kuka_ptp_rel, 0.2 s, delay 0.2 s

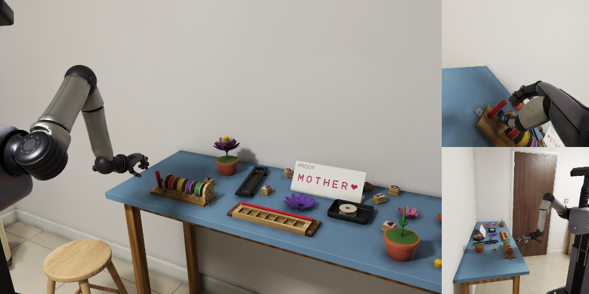R joints 125 -8 5 119 20 63 -1, 544 -133 112, 51 -9 -85, 84 -16 52, 25, tips 13 21 104, 20 59 105, 6 59 105, -8 34 56. Torso joints 790. Base. Camera -695 -956 740, 87 35 -35, 36 -93 -5

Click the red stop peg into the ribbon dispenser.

PTP_REL {A1 0.29, A2 0.54, A3 -2.14, A4 -7.25, A5 1.94, A6 -15.00, A7 -3.16}
GRIP(25.9)
